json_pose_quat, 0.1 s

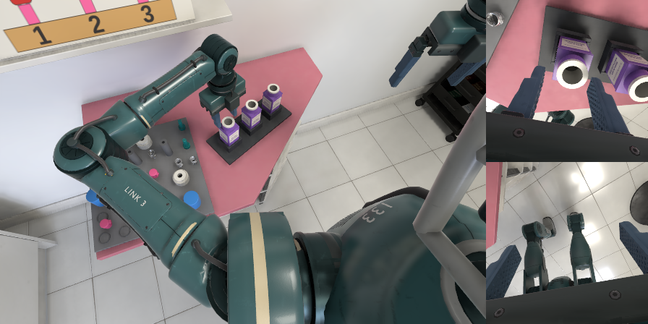R 392 -140 357, 0 0 -100, 0 -100 0, 110. L 462 263 155, 0 -1 -100, 65 -76 1, 48. Base. Camera 54 235 705, 44 -2 -90, -4 -100 1
{"right": {"position": [0.392, -0.140, 0.357], "rotation": [0.000, -1.000, 0.000, 0.000], "gripper": 0.110}, "left": {"position": [0.462, 0.263, 0.155], "rotation": [0.004, 0.939, 0.344, 0.001], "gripper": 0.048}, "base": [0.000, 0.000, 0.000]}

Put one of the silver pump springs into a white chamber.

{"left": {"position": [0.440, 0.299, 0.155], "rotation": [0.004, 0.939, 0.344, -0.001], "gripper": 0.034}}
